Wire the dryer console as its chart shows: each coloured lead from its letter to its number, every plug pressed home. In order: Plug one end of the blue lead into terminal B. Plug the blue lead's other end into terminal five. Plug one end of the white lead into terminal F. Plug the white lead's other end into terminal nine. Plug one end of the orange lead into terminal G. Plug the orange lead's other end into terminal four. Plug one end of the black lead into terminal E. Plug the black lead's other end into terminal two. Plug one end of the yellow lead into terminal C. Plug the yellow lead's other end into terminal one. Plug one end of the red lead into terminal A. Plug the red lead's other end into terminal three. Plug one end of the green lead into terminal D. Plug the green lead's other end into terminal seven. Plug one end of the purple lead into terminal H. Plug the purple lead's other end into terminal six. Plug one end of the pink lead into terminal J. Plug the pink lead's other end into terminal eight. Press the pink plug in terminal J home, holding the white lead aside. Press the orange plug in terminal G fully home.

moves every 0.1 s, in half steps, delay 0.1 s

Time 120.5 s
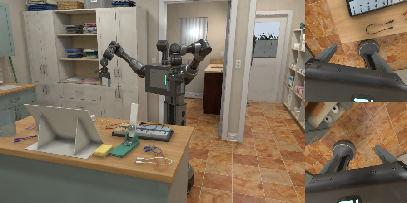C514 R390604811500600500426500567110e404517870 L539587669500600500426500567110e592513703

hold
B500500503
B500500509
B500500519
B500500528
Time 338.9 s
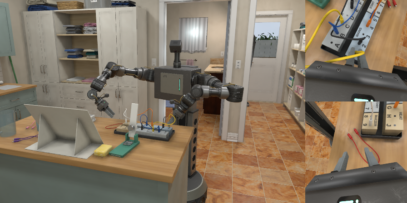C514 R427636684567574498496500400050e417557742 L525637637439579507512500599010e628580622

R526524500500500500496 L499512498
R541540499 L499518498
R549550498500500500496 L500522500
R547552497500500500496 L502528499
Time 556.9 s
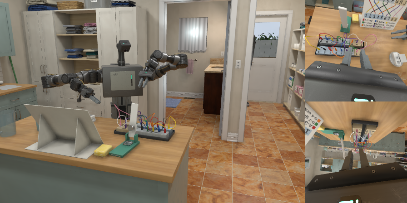C514 R407605662578553466521528593020e300577717 L479580676464567435413500549024e559541747

R500498500500500500540 L500500500500500500540
R500500500500500500540 L500500500500500500540
R500500500500500500540 L500500500500500500540
R500500500500500500540 L500500500500500500540
R500498500500500500540 L500500500500500500540
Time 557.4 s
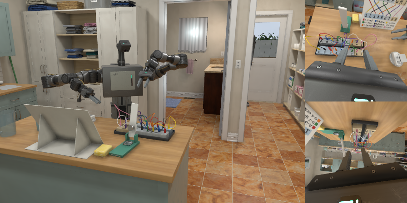C514 R407605662578553466521529593038e300577717 L479580675464567435413500549054e558541747

R500500500500500500540 L500500500500500500540
R501500502500500500540 L501500502500500500527
R500500500500500500528
hold
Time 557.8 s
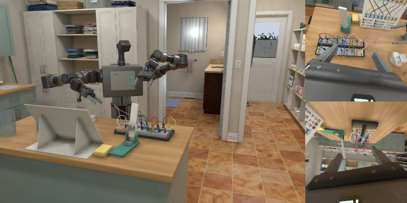C514 R407605662578553466521528593096e300577717 L479580676464567435413500549110e558541747

hold
hold
hold
hold
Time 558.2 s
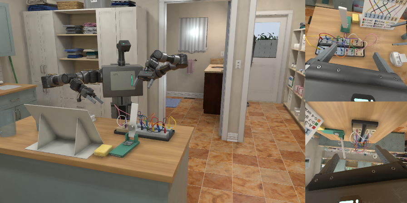C514 R407605662578553466521528593110e300577717 L479580676464567435413500549110e558541747

hold
hold
hold
hold
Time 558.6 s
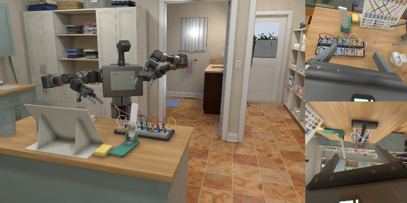C514 R407605662578553466521528593110e300577717 L479580676464567435413500549110e558541747

done
